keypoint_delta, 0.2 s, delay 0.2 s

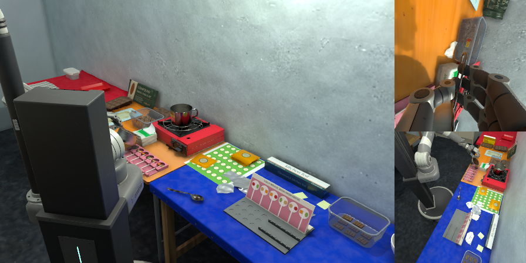R -439 790 1619, 67 46 59, 23 -88 42, 0, tips 0 -9 175, 30 4 177, 0 9 179, -30 -4 174. Base. Camera 917, 0 46 89, 100 1 0

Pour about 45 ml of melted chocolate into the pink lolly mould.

R512505486501500500501500500t500519490i500491496m500486494r500499500 B500500500
